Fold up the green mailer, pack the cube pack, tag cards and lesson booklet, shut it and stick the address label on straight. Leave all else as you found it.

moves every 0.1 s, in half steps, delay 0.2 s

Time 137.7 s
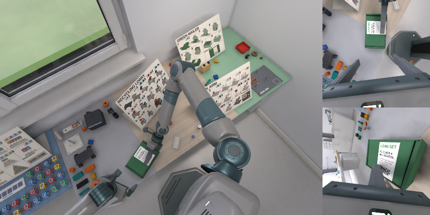C566 R459780286458564436535577553000e520673379 L435753259506598521593502462128e382658182

R550430578529460509500e636468531
R539450571539448514535e609490522
R528464562546438516500e572502511
R520470557550434517520e546510505 Le501500502
R514472554553432518500e528512503 Le501500504
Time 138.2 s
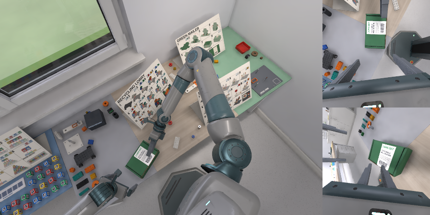C566 R467765300467572438518569570049e541664385 L435752260506598521593502462128e382658182

R514472554553432518520e509496501
R513472557551434518500e493476498
R513472557550434517519e482460498
R511470557550434517500e477452495
R511468556550434517520e477444495
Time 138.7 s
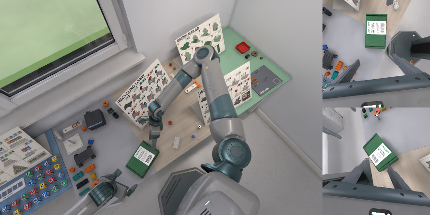C566 R470759312483589457469536588108e545662385 L435752260506598521593502462128e382658182

R511468556552434516500e479448495 L501498497
R508468554548438517500e485452493
R507476538536454511500
R503486522521474505500
hold
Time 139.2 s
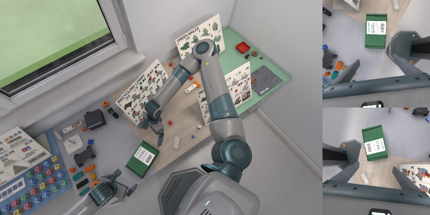C566 R472753323485597481431504572128e542652384 L435752259506598521593502462128e382658182

hold
hold
hold
hold
hold
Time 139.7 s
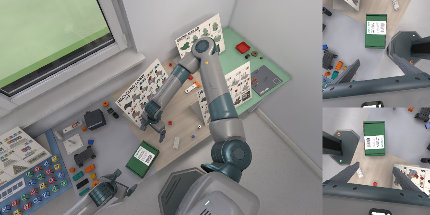C566 R472752325486598484428501569128e541651384 L435752259506598521593502462128e382658182

R502498499
hold
hold
hold
hold
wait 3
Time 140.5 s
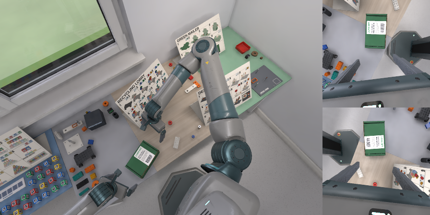C566 R472752325486598484428501569128e542651384 L435752259506598521593502462128e382658182

hold
hold
hold
hold
hold
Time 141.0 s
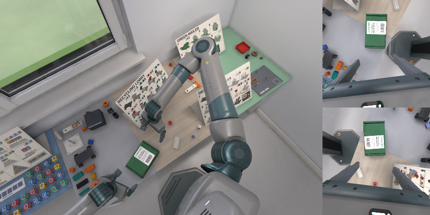C566 R472752325486598484428501569128e542651384 L435752259506598521593502462128e382658182

done
